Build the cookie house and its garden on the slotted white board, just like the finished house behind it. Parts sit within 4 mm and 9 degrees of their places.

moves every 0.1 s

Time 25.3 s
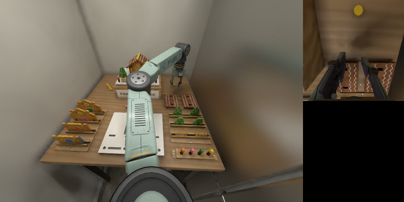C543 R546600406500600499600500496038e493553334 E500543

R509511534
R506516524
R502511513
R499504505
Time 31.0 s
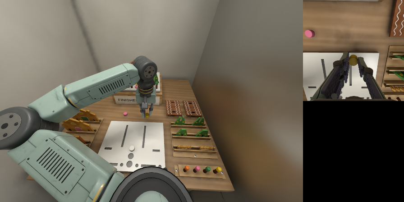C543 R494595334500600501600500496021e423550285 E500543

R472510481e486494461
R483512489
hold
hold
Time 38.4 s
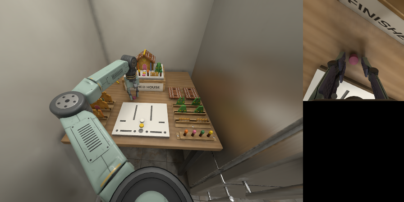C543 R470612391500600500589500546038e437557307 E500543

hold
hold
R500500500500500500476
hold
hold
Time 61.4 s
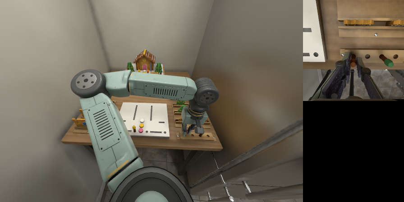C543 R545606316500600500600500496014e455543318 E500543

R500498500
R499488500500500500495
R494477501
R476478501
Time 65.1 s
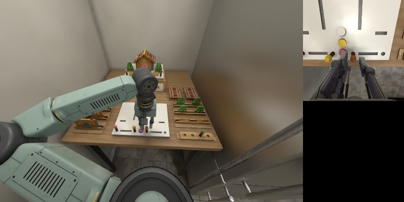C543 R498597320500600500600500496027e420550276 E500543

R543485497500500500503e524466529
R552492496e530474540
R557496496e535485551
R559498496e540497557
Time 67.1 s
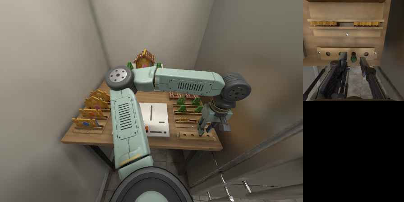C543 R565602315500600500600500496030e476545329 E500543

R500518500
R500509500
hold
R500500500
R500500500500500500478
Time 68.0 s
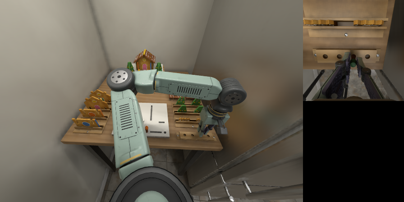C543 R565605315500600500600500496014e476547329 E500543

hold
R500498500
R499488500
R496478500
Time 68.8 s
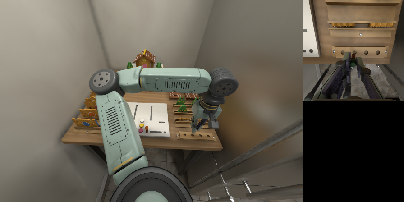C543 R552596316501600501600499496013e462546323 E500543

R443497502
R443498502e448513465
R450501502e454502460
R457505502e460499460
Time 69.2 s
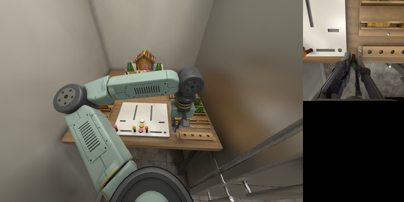C543 R529596317501600500600499496013e440551308 E500543

R471510501e475503473
R483513501
R493509500
hold
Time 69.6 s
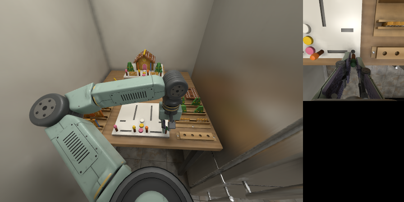C543 R520600317500600500600500496013e432553300 E500543

hold
hold
R501503504
R500505508
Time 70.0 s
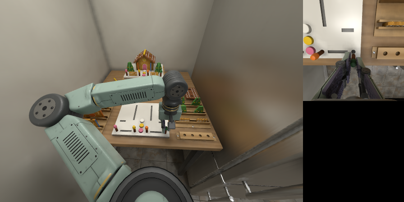C543 R520600317500600500600500496013e432553301 E500543

R500506506
R500506503
R500506500
R500506500
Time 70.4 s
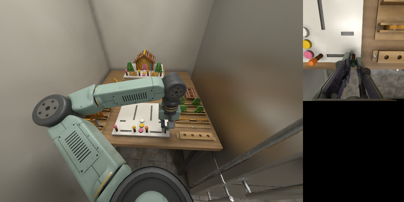C543 R520603319500600500600500496013e432555301 E500543

R500504500
hold
hold
R500500500500500500514
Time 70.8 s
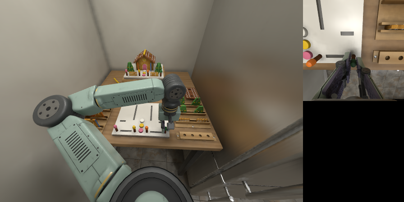C543 R520604319500600500600500496013e432555301 E500543

hold
hold
hold
R500498500
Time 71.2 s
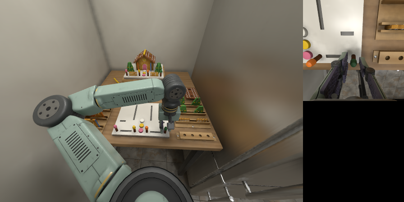C543 R520604319500600500600500496027e432555301 E500543

R500487500
R502476501500499500500
R509476505500495500500
R515484509500489500497
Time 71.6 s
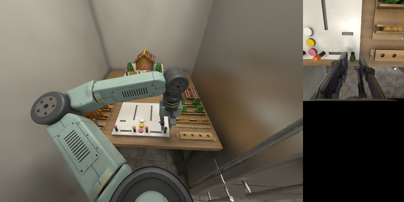C542 R521596320500600500600500499027e434551302 E500543

R517491511500480500500
R514496509499473500500
R514499509500470500500
R515500510500470500500
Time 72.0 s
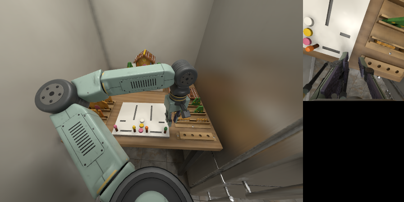C543 R528594324500600500594500533024e440543305 E500543

R517500511500469500500e515488509
R518501511500469500500e516497514
R519501512501470500500e518498515
R519501512501470500500e516503516
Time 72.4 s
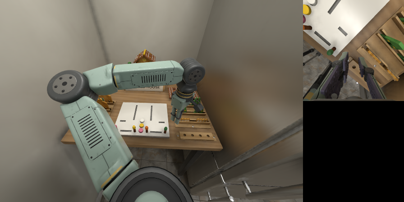C543 R535594329499600499571501570024e448539310 E500543

R518501511501469499500e515502513
R516502510500469499500e514505513
R515502509500470500500e514506513
R514503508501471500500e513500509
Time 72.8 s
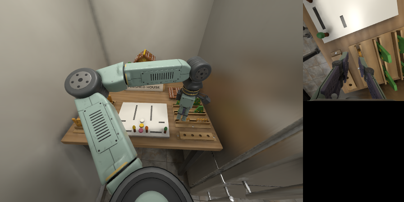C543 R542595333500600499534501594024e454541316 E500543

R513504509501474500500
R512505508500479500500e511502508
R511509507500488500500e509516513
R509513506e507518512
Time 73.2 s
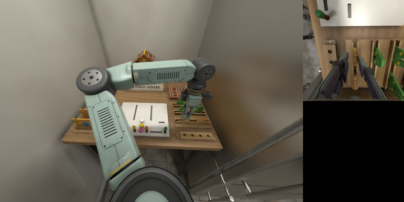C542 R547597336499600500505500600024e459543320 E500543

R505509503
R502503501
hold
hold
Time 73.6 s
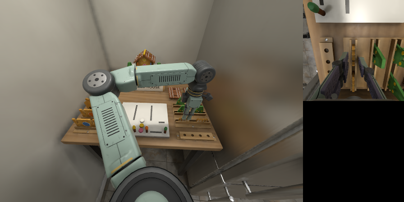C543 R549600337499600500505500600024e460545322 E500543

R500510500
R500519500
R500520500
R500514500500500499484
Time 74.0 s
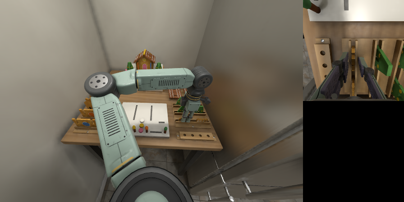C543 R549605337499600500505500600024e460548323 E500543

R500507500
hold
hold
hold
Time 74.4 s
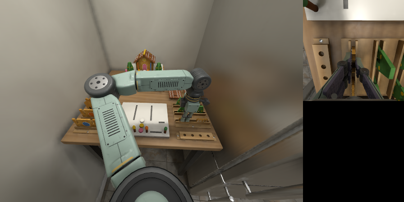C543 R549607337500600500505500600008e459549323 E500543

hold
R500498500
R500488500
R496477499
R481473496
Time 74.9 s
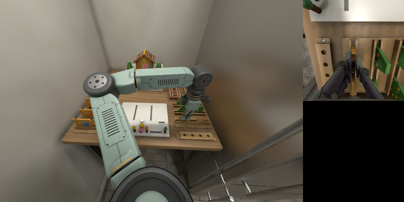C543 R548603337500600500505500600008e459547322 E500543

R462476492
R449482490
R443486489
R443489489
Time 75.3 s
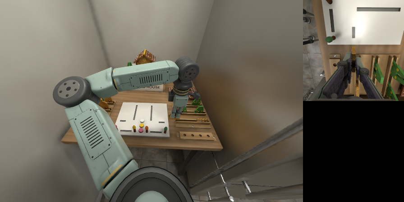C543 R530594333501600501505499600008e443546309 E500543

R442489489
R442488488e462498448
R442489489e466496444
R441488488e471495441
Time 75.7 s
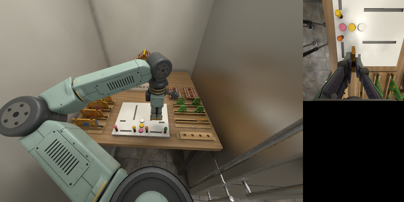C543 R505589329501600501505499600008e426547288 E500543

R442489489e477495441
R442489489e482494440
R442492489e487494440
R449504489e490502449
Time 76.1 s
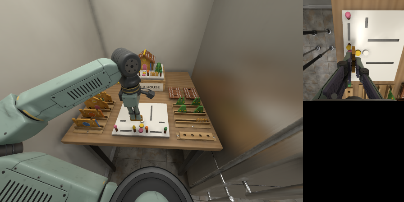C542 R481585324501600501505499600008e418546263 E500543

R456518491e494502455
R472532494e496506470
R486537498
R496533500500500501500
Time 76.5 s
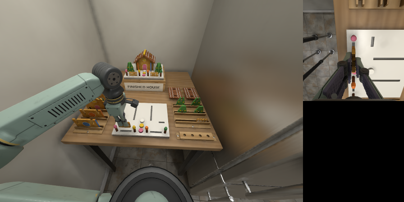C542 R468596321501600500505500600008e415549249 E500543

R499524500
R501512500
hold
hold
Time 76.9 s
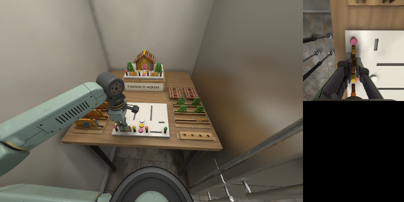C543 R468603321500600500505500600008e414552249 E500543

hold
R500504500
R500507500
R500509500
R500508500
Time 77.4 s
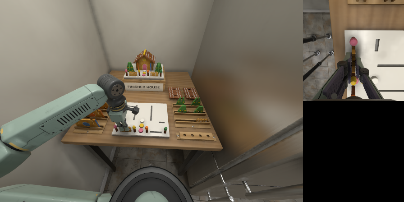C543 R468604321500600500505500600008e414553249 E500543

hold
hold
hold
R500500500501500500513
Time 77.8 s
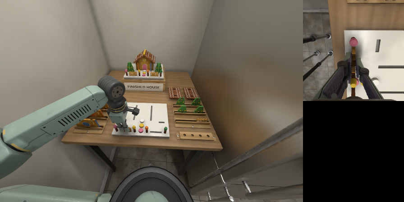C543 R468606321500600500505500600008e414553249 E500543

hold
hold
hold
hold
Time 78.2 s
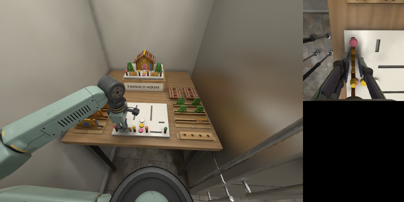C543 R468606321500600501505499600021e414554249 E500543

hold
R500493500
R501481500
R510472501500500500503
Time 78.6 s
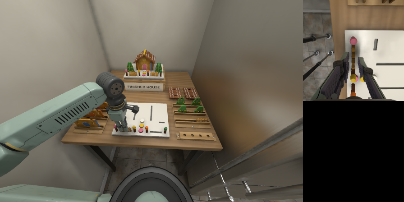C543 R469601321500600501504499600021e414552249 E500543

R526471503499500499500
R541477506499500498500
R552488508500500497500
R557497508500500496500
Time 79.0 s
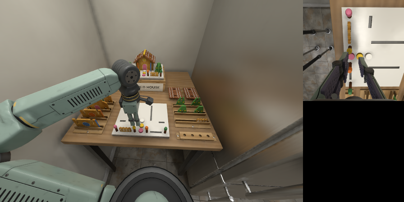C543 R486593324503600501504499600024e418544261 E500543

R558500508500500496500
R557501508500500496500e518498552
R558501508500500496500e521502555
R559502509500500496500e525501554
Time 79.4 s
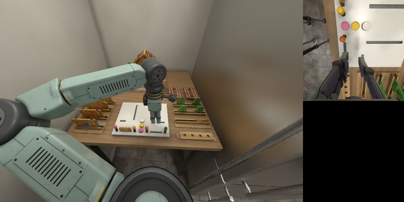C543 R511593327507600500504500600024e425541282 E500543

R557501509500500497500e529505554
R558501508500500496500e533506552
R558501508500500496500
R558501509500500496500
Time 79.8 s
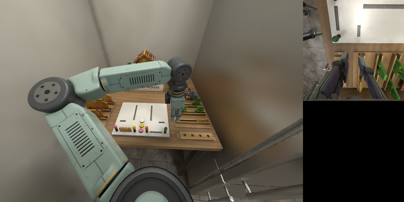C543 R535594330511599499504500600024e439541303 E500543

R559501509500500496500e542508543
R559501509500500496500e544514542
R557502509500500496500
R555502508501500496500
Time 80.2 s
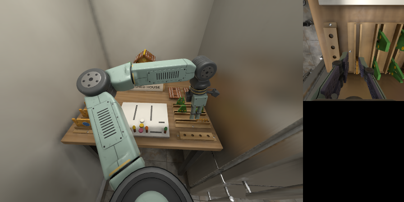C543 R559594334516599499504501600024e458543320 E500543

R548505507501500497500
R537509506501500497500
R523514505
R510512502
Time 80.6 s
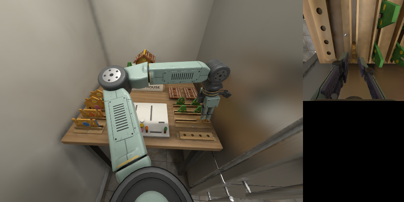C543 R573598336519598499505500600024e471544326 E500543

R504507501
hold
hold
hold
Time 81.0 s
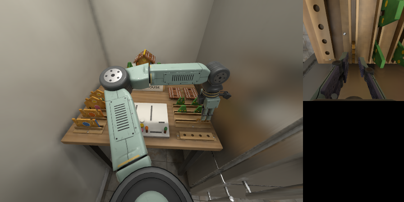C543 R573599336519598500504500600024e472544327 E500543

R500509500
R500518500
R500520500
R499515500500500500484
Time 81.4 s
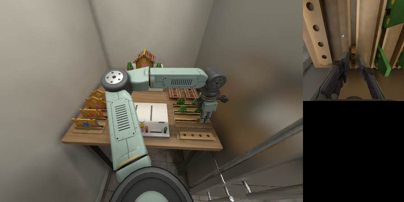C543 R573605336519598500504500600024e471547328 E500543

R499508500
hold
hold
hold
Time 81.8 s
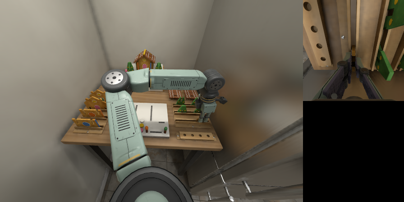C543 R573607336519598500504499600008e471548328 E500543

hold
R500498500
R500488500
R497477499
R482472496
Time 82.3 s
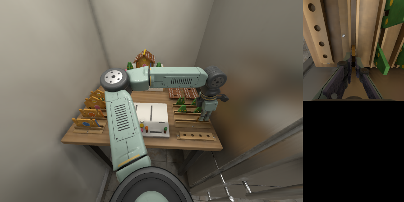C543 R573603336519598500504499600008e471546327 E500543

R465475491
R452480488
R447484487
R444486486
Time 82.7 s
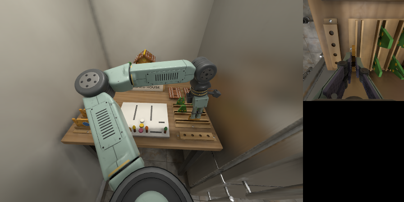C543 R558594332519598500504499600008e454544318 E500543

R443486485
R443486485
R444487486
R444488486
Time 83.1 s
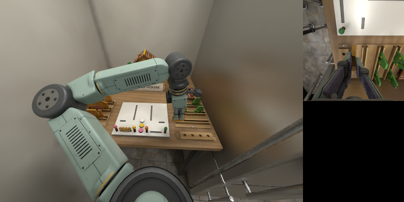C543 R531587326520598500504499600008e435547301 E500543

R445490486
R449503487
R457518490
R473531494
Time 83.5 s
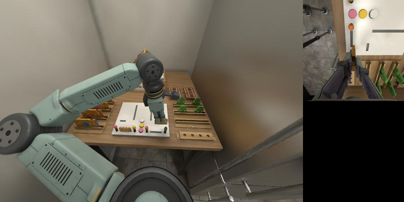C542 R511588320520598500504499600008e421557284 E500543

R487537497
R496532499
R499524499
R500512500
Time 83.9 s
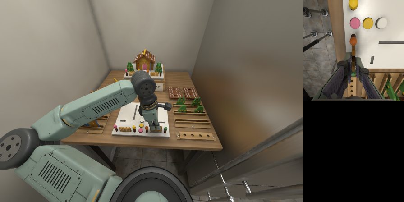C543 R507601319519598499505500600008e418566279 E500543

hold
hold
hold
R500503500
R500507500
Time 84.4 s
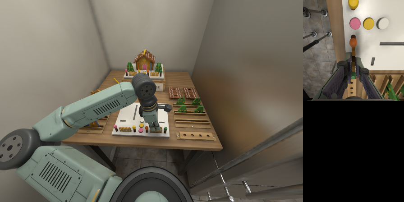C543 R507602320519598500504499600008e418566280 E500543

R500509500
R500508500
hold
hold
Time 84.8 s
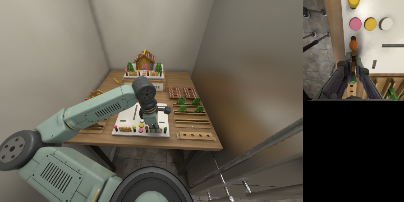C543 R507605319519598500505500600008e418568279 E500543

hold
R500500500500500500513
hold
hold
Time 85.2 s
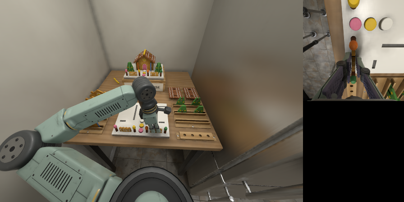C543 R507605319519598500504500600011e418568279 E500543

hold
hold
hold
R499493500
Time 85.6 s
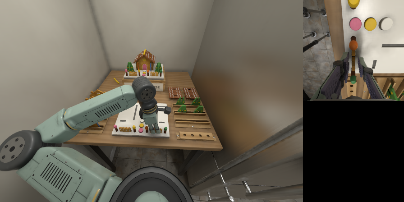C543 R507605319519598500505500600021e418568279 E500543

R497481501
R500476506500504500523
R510479515501511501500
R519486524502518502500
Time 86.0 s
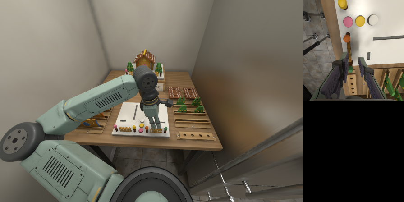C542 R509596324518598499515499599027e420564283 E500543

R523489528502525503500
R526491530503529503500
R528492531503529503500e531480539
R529492533503529502500e532477534
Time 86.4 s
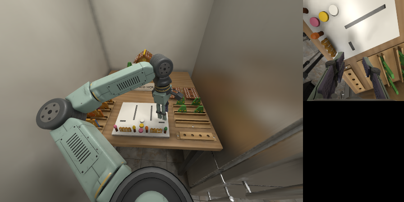C543 R520592336513599495553497585044e432559301 E500543

R529491534504530502500e534482533
R529492534504529502500e535480529
R529492534504529503500e537481527
R529492534504529503500e538489527
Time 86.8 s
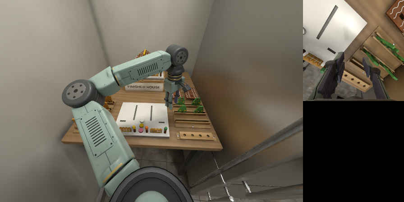C543 R531589349508600495580497560044e447550314 E500543

R530492534504530502500e540496527
R529493533504530502500
R527494531504530503500e537489517
R523496528503527502500e532485511
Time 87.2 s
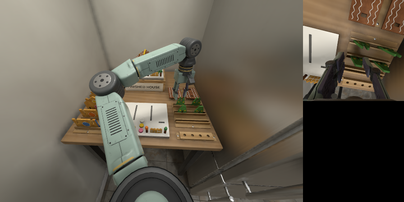C543 R544586364502600497599499515044e464547324 E500543

R519499523503523502500
R514504518503516501500
R510510513
R506510508501502500500
